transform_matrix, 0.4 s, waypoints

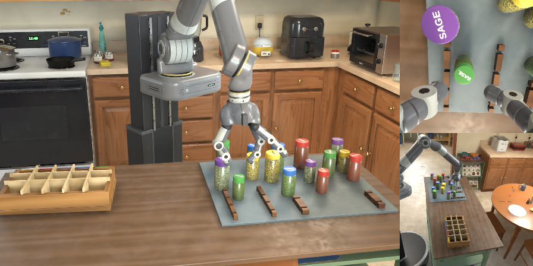R 612 -216 144, 2 4 -100, 54 84 4, 44, tips 0 -35 176, 30 125 157, 0 32 178, -30 125 157. Base. Camera 1414 -1100 660, -69 63 -35, 67 74 0
matrix: -0.843 0.538 0.020 0.612 0.538 0.842 0.038 -0.216 0.004 0.042 -0.999 0.144; gripper: 0.044; thumb: 0.000 -0.035 0.176; index: 0.030 0.125 0.157; middle: 0.000 0.032 0.178; ring: -0.030 0.125 0.157
base: 0.000 0.000 0.000

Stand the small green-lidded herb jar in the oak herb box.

matrix: -0.843 0.537 0.024 0.611 0.538 0.842 0.033 -0.216 -0.002 0.040 -0.999 0.090; index: 0.030 0.124 0.158; middle: 0.000 0.033 0.178
